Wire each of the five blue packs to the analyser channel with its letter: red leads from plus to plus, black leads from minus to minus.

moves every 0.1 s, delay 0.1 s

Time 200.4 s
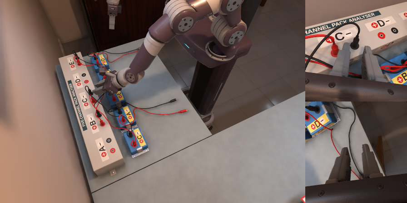C557 R449680488485595473484524596025e492564501 L441681384419558509512500599025e529594394

R536507457496495491500 L548486496495500488500
R535507457497495492500 L551489496496500490500
R535507456498495492500 L553492496498500491500
R535507456499495492500 L553493496499500491500
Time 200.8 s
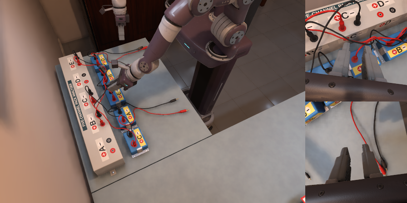C557 R464684469500595469480531593025e492565492 L461674383428570505512505599025e540579396

R534507457500496493500 L552494497499500492500e522475501
R534508458500496493500e509509470 L553495497499500492500e518473499
R534508458501496492500e511511470 L554495497499500492500
R534508458502496492500 L554496498499500493500
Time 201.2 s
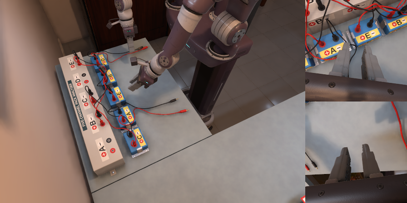C557 R479687450512594469477533592025e494568478 L484671381437577503512505599025e551567397

R534508459502495493500 L553495498500500493500
R533508458502495494500 L553496497500500492500
R533508458503496494500 L553496497500499492500
R533509459504496493500 L553496498500499492500
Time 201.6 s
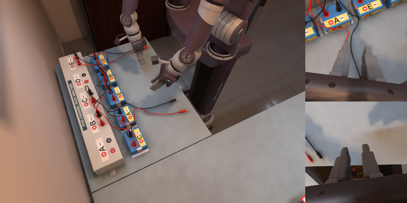C557 R494691432524594475474531591025e497572463 L507670380445583502512505599025e562559398

R533509459504496494500 L552497498500500492500
R533509459505495494500 L550497498501500492500
R532509459506495494500 L543498499501500492500
R531511460507495494500 L534499499501500492500
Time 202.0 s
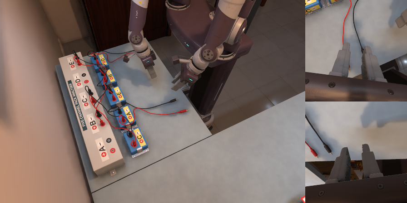C557 R508696414534593485470526592025e503578446 L530668379454589502511503599025e570553400

R530512461508494495500 L525499499501500492500
R529512463510494496500 L518498499501500492500
R525511469510495497500 L510499500500500494500
R520510476510495498500
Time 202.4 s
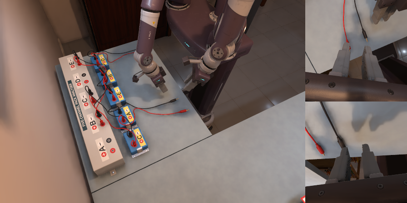C557 R521701397542591501464515592025e511590432 L542667378464593503512501599025e572549398

R513509485510494499500
R508508491509495500500
R504505496506497500500
hold
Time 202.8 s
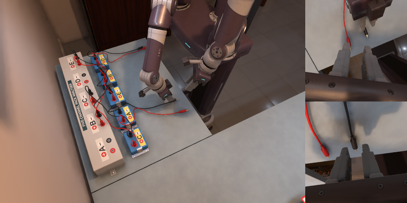C557 R528705389542589519456501590025e516604424 L542668378466594503512501599025e572548398

hold
hold
L501499501
R502500501500500500497
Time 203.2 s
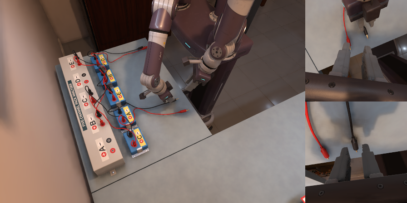C557 R528706388542588521455500590025e516606424 L542668378466594503512501599025e572548398

R507505503501501497500
R513510505502502494500
R511512505503502493500
R507513504503501493500
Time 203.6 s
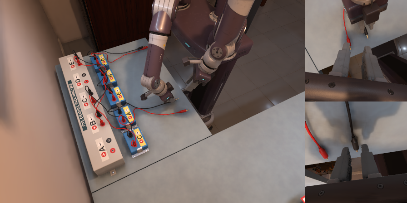C557 R531708389546586522457500590022e516609423 L543668378466594503512501599025e572548398

R503511502
R501508501
R500505501
R500502501500500500478
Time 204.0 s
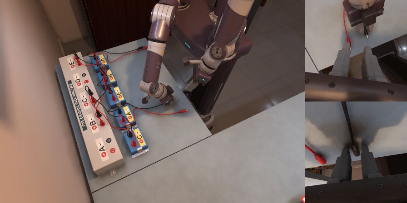C557 R533713390552582524457500590022e515616423 L542668378466594503512501599025e572548398

hold
hold
hold
hold
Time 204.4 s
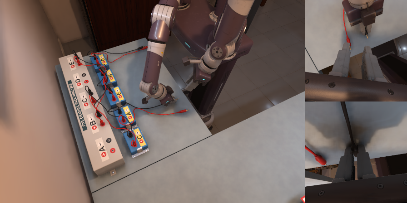C557 R533713390552582525457500590011e515617423 L543668378466594503512501599025e572548398

R501497501
R500490501498500500500
R499480501493500500500e499490502 Le498498494
R498472501486499500500
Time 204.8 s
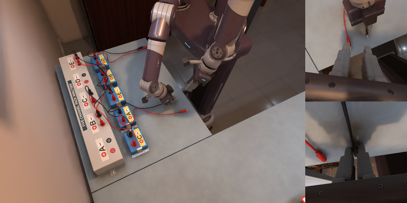C557 R532711390552582523457502590011e515615423 L542668377466594503512501599025e572549398

R496466500481498501500
R493463497480498503500
R487460492477497505500
R482457488474497507500
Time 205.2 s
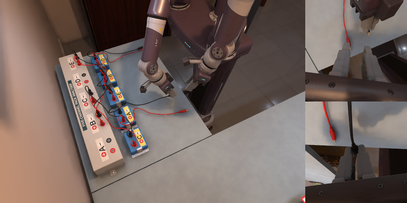C557 R530696388549587499455527585011e515596431 L543668378466594503512501599025e571548396

R476457483473498509500 L500499501
R471459479473498512500
R467463476475498514500
R464468474477500516500
